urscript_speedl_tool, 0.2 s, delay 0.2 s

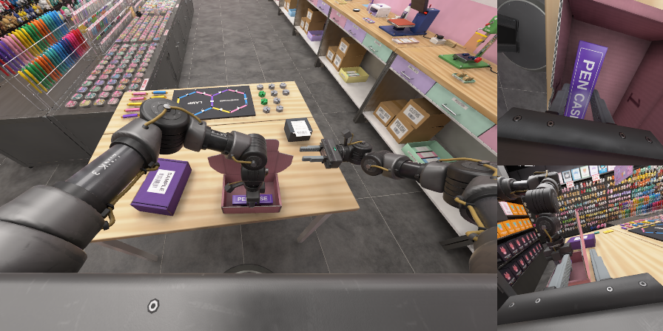R 210 513 426, -100 0 -3, -3 0 100, 36. L 14 667 313, 0 100 0, -3 0 100, 39. Base. Head 0 54. Camera 714, 0 81 59, 100 0 0

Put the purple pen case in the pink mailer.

speedl(in_tool([0.000, 0.000, 0.000, 0.00, 0.00, 0.00]), a=5) # right
rq_move(172) # right
speedl(in_tool([0.000, 0.000, 0.018, 0.02, 0.01, -0.01]), a=5) # left
rq_move(130) # left
set_base([0.000, 0.000, 0.00])
set_head([0.00, 0.00])
